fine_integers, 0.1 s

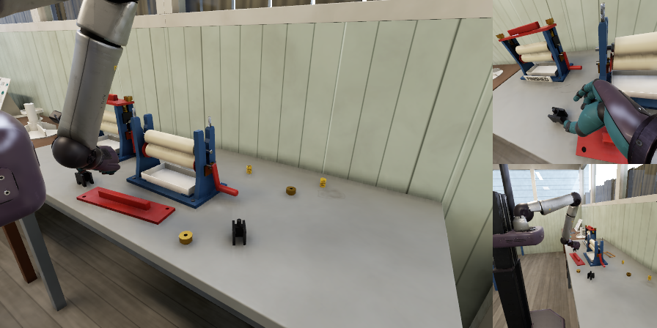R 419 386 74, -1 76 -65, 100 2 1, 30, tips 15 16 125, 15 79 125, 6 43 74, -10 41 66, -21 39 59. Base. Camera 54 -357 397, 79 47 -40, 52 -85 2
41859,38580,7385,-16888,-17227,-7868,3025,1482,1566,12465,1514,7850,12532,589,4332,7422,-975,4059,6606,-2142,3904,5924,0,0,0

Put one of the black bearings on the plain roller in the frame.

41727,38968,7204,-16844,-17141,-7877,3060,1472,1534,12466,1512,7811,12536,584,4334,7434,-981,4086,6617,-2101,3849,5923,14,15,-1
